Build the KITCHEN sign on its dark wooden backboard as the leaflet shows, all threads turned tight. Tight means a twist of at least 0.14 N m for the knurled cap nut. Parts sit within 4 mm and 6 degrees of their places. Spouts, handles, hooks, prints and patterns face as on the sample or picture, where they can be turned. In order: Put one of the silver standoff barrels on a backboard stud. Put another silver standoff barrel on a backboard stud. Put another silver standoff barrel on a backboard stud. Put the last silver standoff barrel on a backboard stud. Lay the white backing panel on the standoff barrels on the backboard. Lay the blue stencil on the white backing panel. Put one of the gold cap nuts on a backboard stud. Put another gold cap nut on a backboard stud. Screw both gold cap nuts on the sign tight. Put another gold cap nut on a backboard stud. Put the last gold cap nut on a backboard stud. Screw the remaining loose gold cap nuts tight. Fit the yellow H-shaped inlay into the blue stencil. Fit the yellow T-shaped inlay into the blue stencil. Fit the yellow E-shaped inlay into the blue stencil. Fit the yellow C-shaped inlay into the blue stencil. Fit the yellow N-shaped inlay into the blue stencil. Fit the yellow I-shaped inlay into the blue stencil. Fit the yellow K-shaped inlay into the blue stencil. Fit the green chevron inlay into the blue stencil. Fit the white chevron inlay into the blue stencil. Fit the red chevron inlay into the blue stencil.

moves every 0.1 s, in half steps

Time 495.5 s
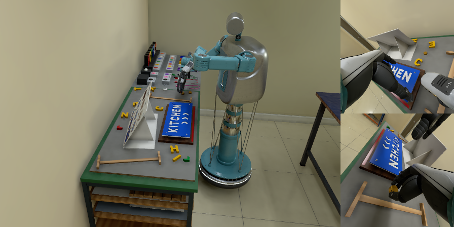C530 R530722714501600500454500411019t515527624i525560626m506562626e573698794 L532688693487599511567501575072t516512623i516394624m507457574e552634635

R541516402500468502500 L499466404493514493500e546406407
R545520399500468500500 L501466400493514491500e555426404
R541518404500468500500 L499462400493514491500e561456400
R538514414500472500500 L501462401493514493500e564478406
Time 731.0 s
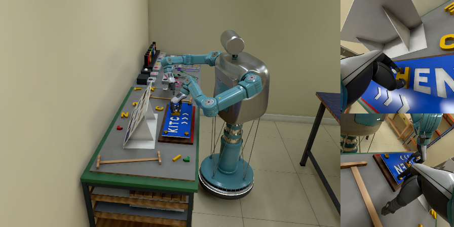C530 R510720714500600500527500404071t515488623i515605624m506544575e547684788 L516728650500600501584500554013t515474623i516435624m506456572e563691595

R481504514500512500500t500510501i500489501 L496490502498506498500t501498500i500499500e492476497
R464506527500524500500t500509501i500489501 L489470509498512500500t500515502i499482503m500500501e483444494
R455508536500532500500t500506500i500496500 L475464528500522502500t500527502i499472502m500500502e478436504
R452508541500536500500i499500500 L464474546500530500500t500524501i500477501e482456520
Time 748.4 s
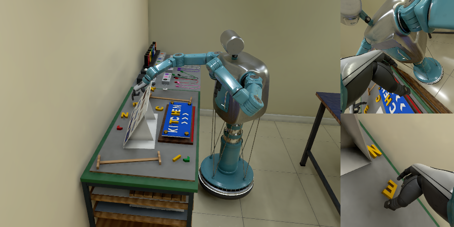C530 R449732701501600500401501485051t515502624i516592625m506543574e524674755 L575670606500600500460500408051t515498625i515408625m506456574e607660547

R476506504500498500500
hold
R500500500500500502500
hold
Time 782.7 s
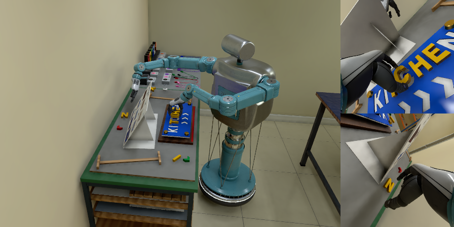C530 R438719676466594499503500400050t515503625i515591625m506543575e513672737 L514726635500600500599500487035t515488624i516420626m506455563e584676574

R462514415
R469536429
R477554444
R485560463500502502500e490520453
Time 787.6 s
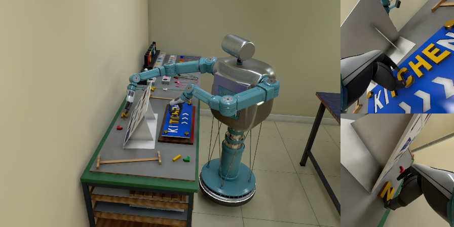C530 R431733660465594499502500400051t515501625i515591625m506543575e507679717 L514726635500600500599500487019t515477624i515431625m506456574e584676574

L500506502t500502501i500499500m500501500
L500510500t500497500i500504500m500500499
L500514500t500503501i499496501m500500501
L500514500t500501500
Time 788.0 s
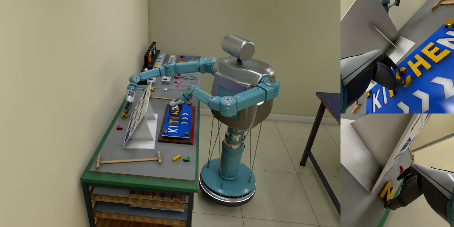C530 R431733660465594499502500400051t515501625i515591625m506543575e507679717 L514727635500600500599500488014t515474624i516434625m506457573e584677574

L500514500e500500500
L502516500
L502518500i499496500
Lt500502501
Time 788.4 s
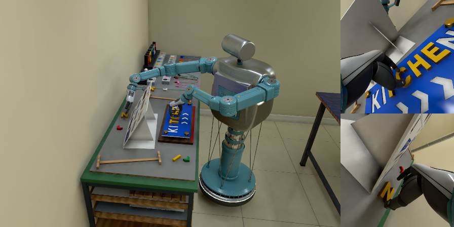C530 R431733660465594499502500400051t515501625i515591625m506543575e507679717 L514728635499600500599501488015t515474624i515432625m506457574e584677574

Li499496501
hold
Lt501503501i500496501
R498504498t500502500i500497500 L500516498t501506501i500493501
R498522498t500504500i500495500 L500502498t501509501i500490501
R498542498500498498500i500495500 L500486498t501510501i500490500
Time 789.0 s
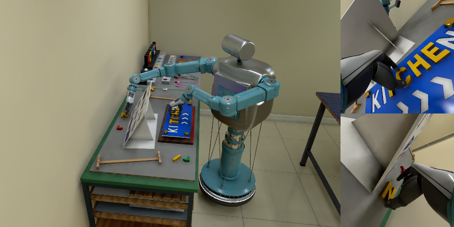C530 R431736660466594499502500400047t515504625i515588625m506543575e507679716 L514728635500600500599500488023t515480625i515426626m506457574e584677574

R498546498t500504500i499495500 L500468498i499492500
R500536498500500500500t500504500i500495500 L500456500t500500499i500501500
R502520500i500495500 L502470502t500497500i500504500
Rt500503500i500495500
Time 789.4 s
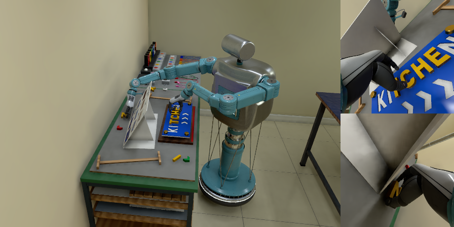C530 R431742660466594499502500400040t515508625i515582625m506543575e507683713 L514721635500600500599500488026t516481625i515425626m506457574e584674574

Rt500503500i500495500 L500498500t499498500
Rt500503500i500495500
Rt500499500i500499500 Li500501500
Rt501505500i501494500m500500499
Rt501512499i501489498m501500497
Rt501517499i501485498
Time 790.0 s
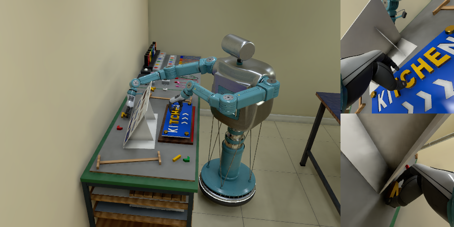C530 R431742660466594499502500400037t515509625i515579626m506543574e507683713 L514721635500600500599500488023t515480625i515426626m506457574e584673574

Rm500500497
Rt500518498i501484497m500500497
Rm500500497
R498486502t501517498i502483497m500500497 L509500485t500499500i500501500
R496460504 L526500459t500495499i500506499m500500499
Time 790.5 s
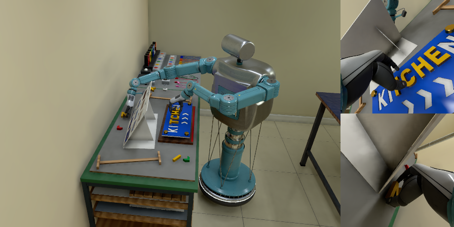C530 R431740661466594499502500400035t515511625i515578625m506543568e507683713 L515721633500600500599500488023t515479624i515427626m506457574e584673573

R498438518500504500500m500500497 L542500434500502500500t500498500i500503500m500500501e540498430
R502432538500510500500 L553500419t500497500i500503500m500499500e552496417
R506438560500516500500m500500497 L558500412t501492499i501508499m500500498e562496416
R511450573500520500500 L560502410500502498500t500499500i500502500m499500500e571498419
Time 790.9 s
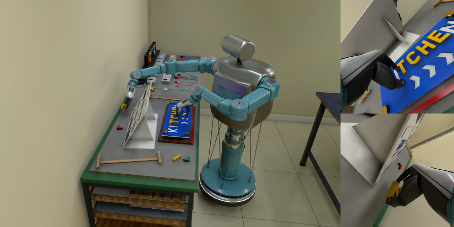C530 R431727670466594502494500400035t515511624i515578625m506543565e508677724 L526721616499600500599501487013t516473624i516434625m506456573e595673557

R519460579500524500500t500517498m500501498 L558500410i500499500m500500501e575498425
R528470582500528500500 L558500410500502498500e580498430
R535478575500530500500 L558500412e585494438
R542488566500530500500 L556500412500502500500e589492443
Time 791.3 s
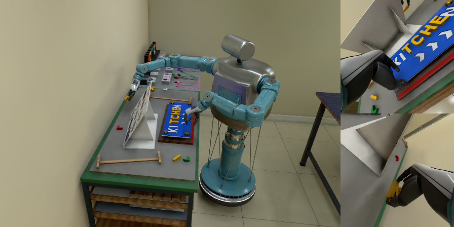C530 R437721686466594509474500404036t515511624i515578625m506544564e516671742 L538721597499600500599501485017t515476624i516431625m506456574e612673542

R543494554498528498500 L553500421
R538498545498524498500 L544500432500502498500
R525498530500516500500 L530500455
L514500479
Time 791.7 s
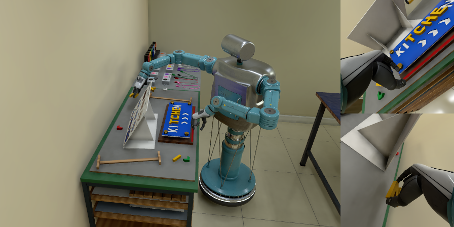C530 R444720694468594513460500408036t515511624i515578625m506544564e524667753 L546721585499600500599501484017t515476624i516431625m506456574e627672534

R502500502
R500500500500500498500
R500500500
hold
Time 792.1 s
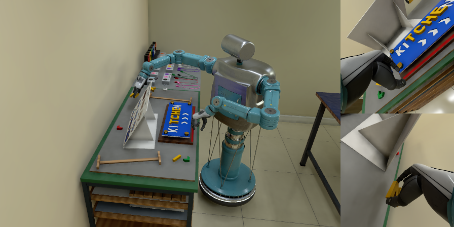C530 R444720695469594514460500409036t515511624i515578625m506544564e524667753 L547721585500600500599500484017t515476624i516431625m506456574e627672534

B500500499
B501502493
B503506481
B505510467
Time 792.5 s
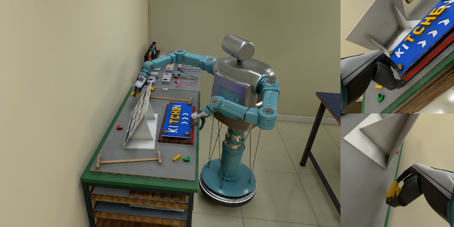C530 R446721700470594515456500410036t515511624i515578625m506544564e526667754 L544721586500600500598500480017t515476624i516431625m506456574e624671533

B508513454
B510516443
B511518435
B512520430
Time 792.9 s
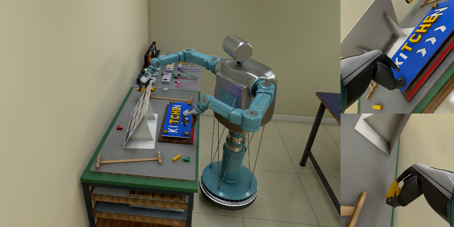C530 R454721721472594519443500418036t515511624i515578625m506544564e543667763 L534721593500600500594500466017t515476624i516431625m506456574e603671528

L500500500 B512521427
B512521427
B512520430
B512518436
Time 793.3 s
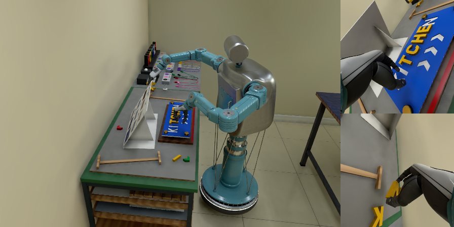C530 R474720750478594525425500434036t515511624i515578625m506544564e568667769 L520721607500600500583500444017t515476624i516431625m506456574e574671527

B510516443
B508513453
B505510466
B503506479
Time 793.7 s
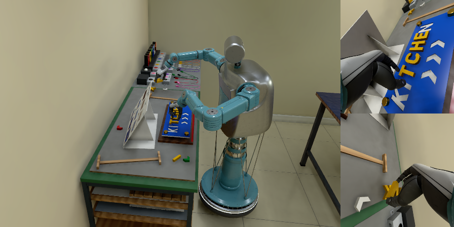C530 R487721764481594528417500445036t515511624i515578625m506544564e584667770 L514721616500600500575500433017t515476624i516431625m506456574e555671530

hold
hold
hold
hold
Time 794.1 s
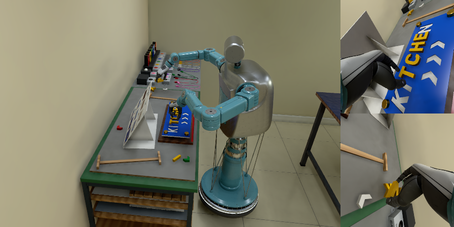C530 R487721764481594528416500445036t515511624i515578625m506544564e586667770 L513721617500600500574500433017t515476624i516431625m506456574e554672530

hold
R509498471500506500500 L501506466
R520498438500514500500 L501510430500502500500
R528496413500518500500 L501514403
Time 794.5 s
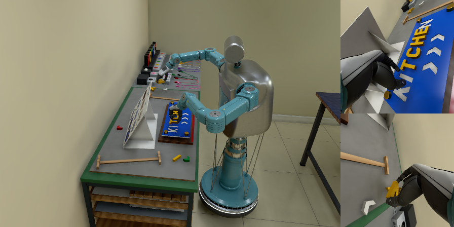C530 R490720756483594529413500450036t515511624i515578625m506544564e587666771 L514722607500600500574500433017t515476624i516431625m506456574e558672525

R531496405500520500500 L500516396
R531498405500522500500 L500518392500502500500
R531498403500522500500 L502518389
R531496401500522500500 L502518389500502500500e574488455
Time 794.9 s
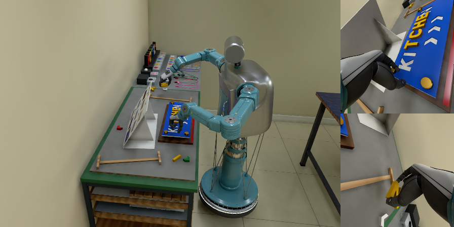C530 R497720736488594532407500464036t515511624i515578625m506544564e586667770 L514726584499600500573501432017t515476624i516431625m506456574e574672512

R531496401500522500500 L502518389500502498500
R531496401500522500500 L500516390
R531498401500522500500 L500518390500502500500
R531496401500522500500e420528461 L500518392
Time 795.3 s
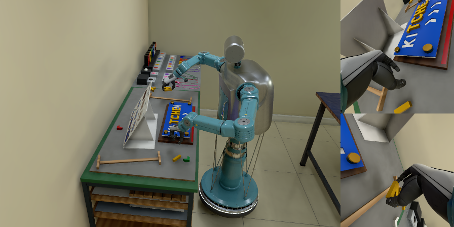C530 R503719718492594534403500477036t515511624i515578625m506544564e575672766 L514729564500600501572500431017t515476624i516431625m506456574e588670505

R533496403500522500500e413528450 L500516396498504500500
R533496403500522498500e406530434 L501514407
R531498401500522498500 L501512426
R531498401500522500500 L500506458
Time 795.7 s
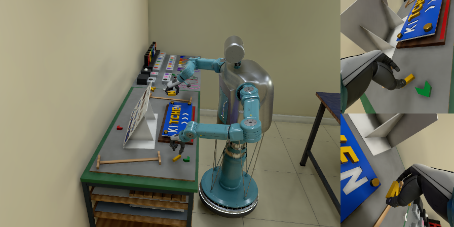C530 R511718695498594534400500495036t515511624i515578625m506544564e555679753 L514733544500600500571500430017t515476624i516431625m506456574e596669503

R533500403500520500500e410504400
R531508405500520498500e412456398 L500500500
R528518413502520498500e422430399
R520534438502518500500e446446417
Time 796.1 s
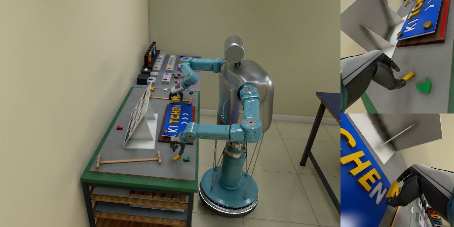C530 R517721676503593535400500509036t515511624i515578625m506544564e538673732 L514733543500600500571500430017t515476624i516431625m506456574e596669503

R511544465500514500500e471474444
R505532487e490494475
R502512496498504500500t502517498m500501499e497496492
Re500498500
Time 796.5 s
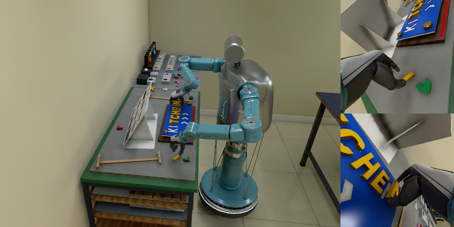C530 R518726673505594535401499515036t515511624i515578625m506545563e534670724 L514733543500600500571500430017t515476624i516431625m506456574e596669503

hold
hold
R500510500 L500500500
R502520500502500498500e498500496
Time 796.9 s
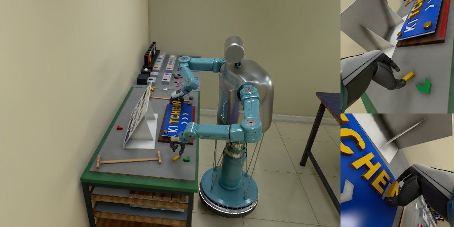C530 R518727673505594535401500515036t516511624i515578625m506545563e534670724 L514733543500600500571500430017t515476624i516431625m506456574e596669503

R500522500e495490494
R500514500e498488496
R500508500e498490498
R500506500e498488498
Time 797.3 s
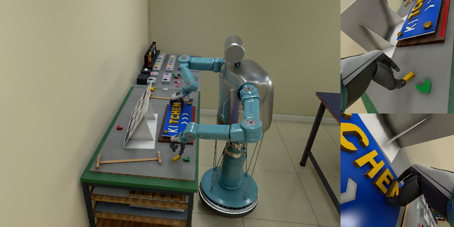C530 R518730673505593535401500515036t516511624i515578625m506545563e533668723 L514733543500600500571500430017t515476624i516431625m506456574e596669503

hold
Rt500516498
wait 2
R500502500500498500500t500508499i501492499
R500504500t501500500i500500501e498486498
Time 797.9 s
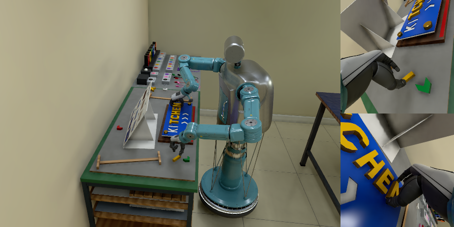C530 R518731673506593535401500515037t516510624i515578625m506545563e533667723 L514733543500600500571500430017t515476624i516431625m506456574e596669503

R500502500t500499500i500501500e498480496
R500500500t500499500i500502500e497482494
R500498500t500498500e498482498
R500494500t500498500i500502500e498476498
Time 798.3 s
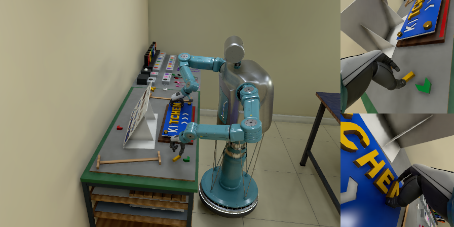C530 R518731673505593535401500514040t516508624i515581625m506545563e532664722 L514733543500600500571500430017t515476624i516431625m506456574e596670503

R500482500t500496500i500506500m500499504e499466494
R500474500t499498500m500498507e501460494
R500480500t499500500m500498507e502470496
R500492500500502500500m500499507
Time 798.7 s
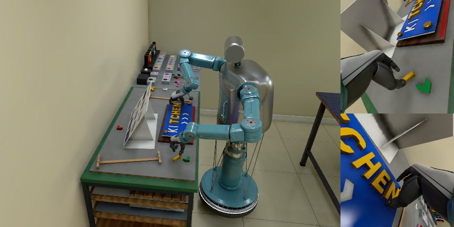C530 R518727673505593535401500514044t515505624i515586625m506543569e532657721 L514733543500600500571500430017t515476624i516431625m506456574e596669503

Rm500500505
hold
hold
R502498504492488501500t500506500i500494500
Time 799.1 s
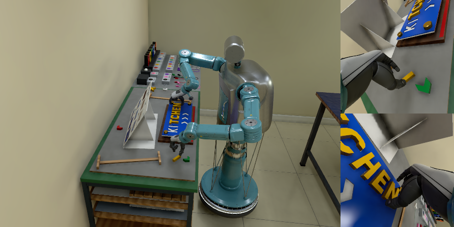C530 R518727673505593535401500515044t515506624i515586625m506543574e532657721 L514733543500600500571500430017t515476624i516431625m506456574e596669503

R503496510484476501500t500512500i500489500
R503494514480470502500t500512500i500488500
R505496512480470500500t500510500i500490500
R505498512480470498500t500507500i500495500
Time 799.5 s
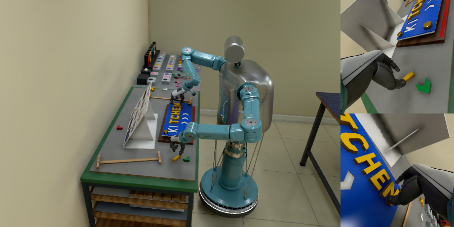C530 R519726674499597524400500495026t515518624i515574625m506543574e538656734 L514733543500600500571500430017t515476624i516431625m506456574e596669503

R503498512480470498500t500501500i500497500
R503500512480470496500t500502500i500498500
R503502512480470496500i500497500
R501504512479470494500t501506499i501492499m500500498
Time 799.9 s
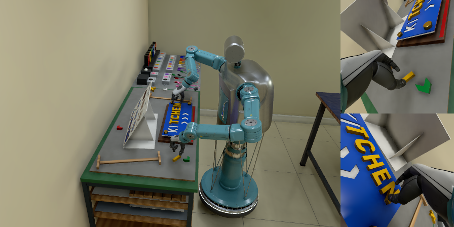C530 R519726676498600509404500474021t515521624i515571625m506543574e550658750 L514733543500600500571500430017t515476624i516431625m506456574e596669503

R501504512481472494500t500501500i500499500m500500501
R501508508488482497500i500502500m500500501e535502527
R500512502t500499501e509498505
R500514498e498504500
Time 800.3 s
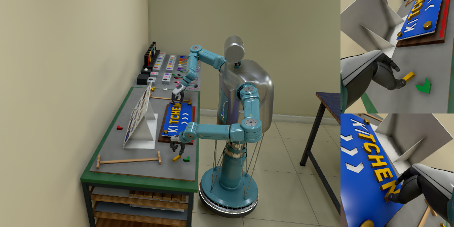C530 R520728677500600500408500461019t515523624i515570625m506543574e558659756 L514733543500600500571500430017t515476624i516431625m506456574e596669503

R500514500
R500516502
R500518500
hold
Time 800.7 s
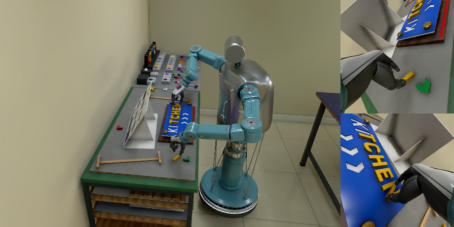C530 R520728677500600499408499460019t514522625i515570625m506543574e557659756 L515733543500600500571500430017t515476624i516431625m506456574e596669503

R500518502t501501500
hold
Rt502501500i499501501
hold
R500510502t502497500i499507501 L498512500t500495500i499504500
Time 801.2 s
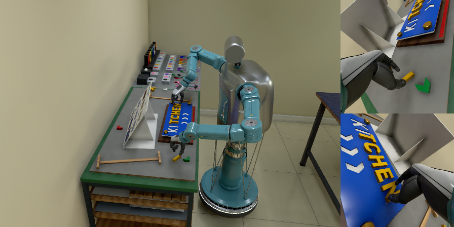C530 R520728677500600499408499460020t514522624i515569626m506543574e557659756 L514733543500600500571500430017t515476624i516431625m506456574e596669503

R502494504t503496500i500508500 L496532500
R500476502i500509500 L498544500i500505500
R500460500t500498500i500504500 L500542500t500496500i500505500
R500462500i500499500 L500528498t500496500i501505500
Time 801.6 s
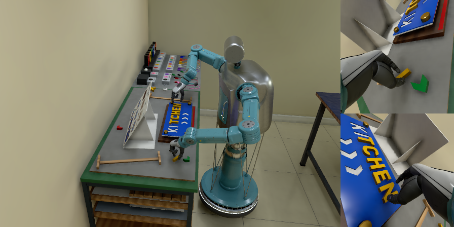C530 R520723677500600500408500461027t516518624i515578626m506543574e558658757 L514741543500600500571500430009t515470624i515437625m506456574e595672504

R500480500 L500514500i501505500
Rt499500500i500498500 Lt500496500i501505500
Lt500496500i500505500
Lt500496500i500505500
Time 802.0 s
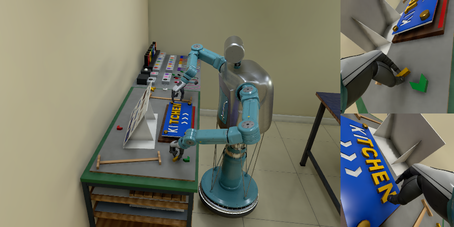C530 R520721677500600500408500461027t515518624i515576626m506543574e559656757 L514742543500600500571500430003t515467625i516441626m506456574e594672504

Lt500497499i500504499
Lt501491497i502509496m500500497
Lt501486495i502515494
Lt501485495i502514494m500500497
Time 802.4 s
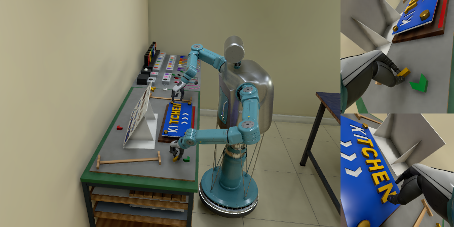C530 R520721677500600500408500461027t515518624i515576626m506543574e559656757 L514742543500600500571500430001t515466624i516443625m506456572e594672504

Lt501485495i502515495m500500497
Lm500500497
R498502504 L500496502m500500497
R485504530500506500500 L499476514500506500500i503515494m500500497
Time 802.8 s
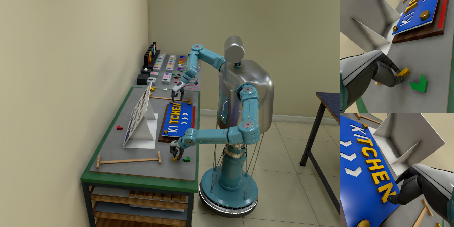C530 R519721678500600500408500461027t515518624i515576626m506543574e559657757 L514741543500600500571500429001t515466624i516443626m506456569e594672504

R469508559500512500500 L499454532500514500500
R457510580500516500500 L496450561500524500500m500500497e474488506
R450512591500518500500 L496458583500532500500
R447512595500518500500 L495466595502536500500m500500497
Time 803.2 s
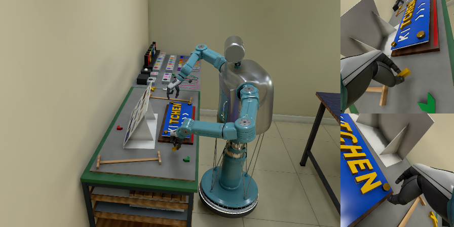C530 R510724695500600500404500472027t515518624i515576626m506543574e569659763 L513732557500600500556500417001t515466624i517443625m507456565e589670505

R449512595500518500500 L495472597502536500500
R449510595502518500500 L495474597500536500500
R449510595502520500500e521500510 L495472599500536500500t502485495m500499498e433496532
R449512595500520500500e517500506 L495472599500536500500
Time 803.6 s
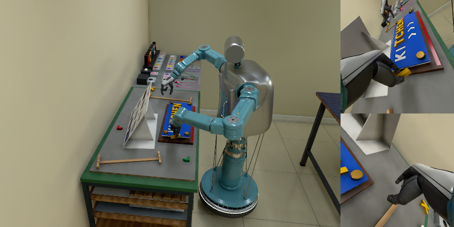C530 R499726715501600500401501486027t515518624i515576626m506543574e575661767 L512726577500600500533500406001t515466624i517443625m507455563e577671511

R447512595500518502500e508504503 L495472597500536500500
R449512595500518502500e500502500 L497474599502536500500
R449512595500520500500 L495478599502536500500
R449510595502520500500 L495484597500534500500
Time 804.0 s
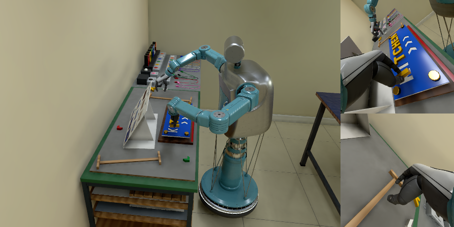C530 R488729735501600499400501499027t515518624i515576626m506543574e576661767 L511721598500600500507500400002t515466624i517443625m507455562e562670521

R449512595502518500500 L494496591500532500500
R449510595500518502500 L498520566500528500500
R448512593500518502500 L500540538500524500500
R450510591502518502500 L499532514
